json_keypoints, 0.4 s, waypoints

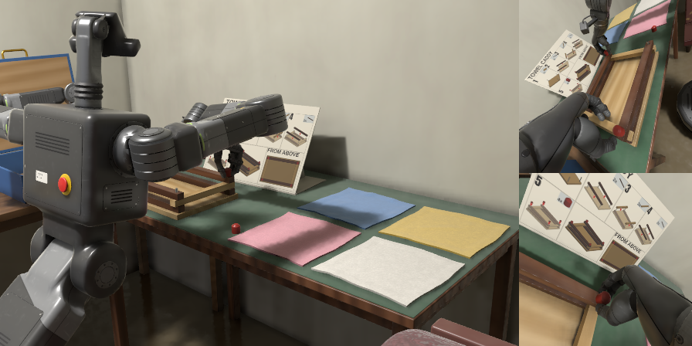R 535 26 850, 2 0 -100, 98 -17 2, 13, tips 16 31 124, 24 61 125, 6 56 122, -10 43 56, -22 41 51. L 351 360 906, 1 0 -100, -71 71 0, 38, tips 15 -20 124, 24 -73 125, 6 -73 125, -10 -41 66, -21 -39 59. Base. Camera -674 -1133 1349, 73 62 -29, 64 -77 -3
{"right": {"points": [532.7, 26.0, 969.9, 518.9, 28.6, 849.6, 551.3, 22.9, 850.3], "thumb": [16.2, 30.8, 124.1], "index": [24.1, 61.1, 125.0], "middle": [5.5, 56.3, 121.8], "ring": [-9.9, 42.8, 55.6], "little": [-21.6, 41.4, 51.1]}, "left": {"points": [350.0, 360.1, 1025.7, 330.3, 380.6, 905.6, 371.2, 339.5, 905.8], "thumb": [14.7, -19.9, 124.0], "index": [23.6, -73.2, 125.3], "middle": [6.5, -72.8, 124.9], "ring": [-10.3, -40.6, 65.9], "little": [-21.1, -39.2, 59.4]}, "base": [0.0, 0.0, 0.000]}

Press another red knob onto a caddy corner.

{"right": {"points": [532.7, 25.6, 956.0, 522.6, 27.1, 836.0, 542.6, 23.4, 836.0], "thumb": [18.4, 58.8, 112.9], "index": [21.5, 48.2, 120.8], "middle": [5.5, 47.1, 119.1], "ring": [-10.0, 43.1, 55.2], "little": [-20.8, 40.4, 51.9]}, "left": {"points": [352.4, 360.8, 1025.3, 331.7, 380.9, 905.3, 372.7, 339.7, 905.4], "thumb": [14.8, -19.4, 124.0], "index": [24.2, -73.4, 125.4], "middle": [6.0, -73.3, 124.9], "ring": [-10.4, -40.6, 65.5], "little": [-21.5, -39.4, 58.3]}, "base": [0.3, 0.0, 0.000]}
